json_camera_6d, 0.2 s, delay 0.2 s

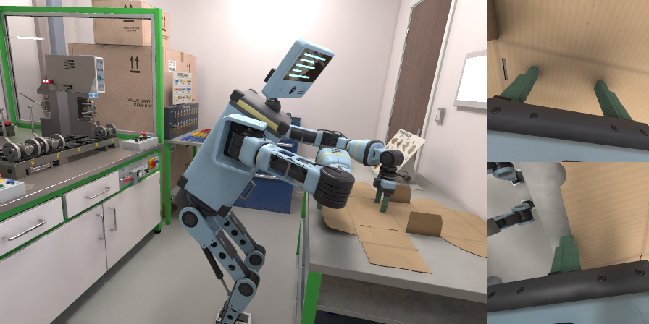R 304 175 1149, -9 96 26, 97 14 -18, 0. L 589 185 1241, -10 96 27, -21 25 -95, 90. Base. Camera 485, 6 -96 -26
{"right": {"position": [0.304, 0.175, 1.149], "rotation": [0.208, -0.236, 0.949, 0.974, 0.140, -0.178], "gripper": 0.000}, "left": {"position": [0.589, 0.185, 1.241], "rotation": [0.974, 0.149, -0.172, -0.206, 0.246, -0.947], "gripper": 0.090}, "base": [0.000, 0.000, 0.000]}

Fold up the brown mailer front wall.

{"right": {"position": [0.326, 0.141, 1.138], "rotation": [0.210, -0.242, 0.947, 0.975, 0.125, -0.184], "gripper": 0.000}, "left": {"position": [0.587, 0.195, 1.244], "rotation": [0.970, 0.169, -0.174, -0.212, 0.241, -0.947], "gripper": 0.090}, "base": [0.000, 0.000, 0.000]}
